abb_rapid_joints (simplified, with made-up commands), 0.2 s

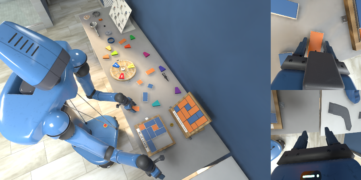R joints 17 34 105 0 -109 120, 635 -388 1008, 47 -15 -87, 57 -70 43, 59. L joints -20 -9 130 -11 -92 19, 446 128 843, 50 1 -87, 3 -100 0, 59. Torso joints 607. Base. Camera 514 -481 2178, -4 51 -86, 100 5 -2
T_ROB_R: MoveAbsJ [17.3,33.6,104.7,0.0,-108.7,119.9], v10, fine, tool0;
T_ROB_R: g_MoveTo 59.3;
T_ROB_L: MoveAbsJ [-19.7,-9.4,129.7,-10.6,-91.9,18.7], v10, fine, tool0;
T_ROB_L: g_MoveTo 59.3;
Set_torso [607.5];
Set_base [0.0,0.0,0.0];

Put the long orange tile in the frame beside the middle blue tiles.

T_ROB_L: g_MoveTo 35.3;
Set_base [0.0,-0.2,0.0];
